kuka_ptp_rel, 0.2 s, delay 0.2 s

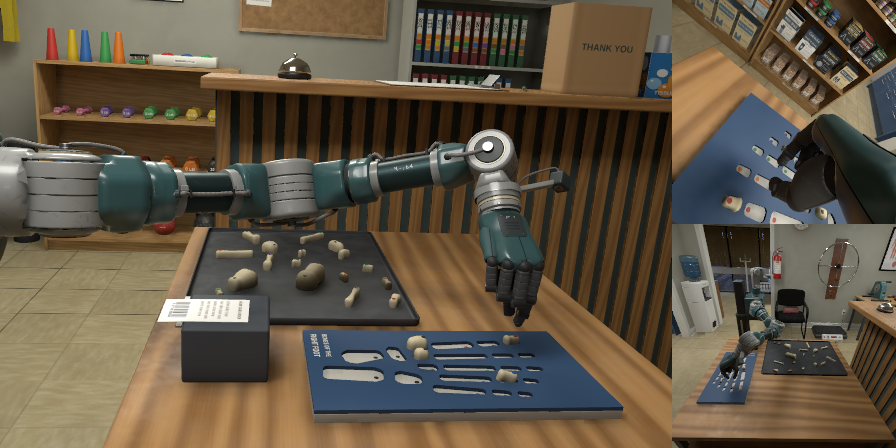R joints 80 56 77 62 -108 -88 61, 11 -767 83, 0 -1 -100, -100 1 0, 6, tips 15 31 124, 15 62 126, 6 44 74, -10 41 66, -22 39 60. Torso joints 506. Base. Camera -770 -388 413, 96 -15 -26, -14 -99 6

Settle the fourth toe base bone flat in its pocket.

PTP_REL {A1 -1.44, A2 0.72, A3 2.92, A4 1.48, A5 -0.41, A6 1.21, A7 0.55}
GRIP(6.9)
SET_ring({ring_x 0.0, ring_y -1.0, ring_z -0.1})
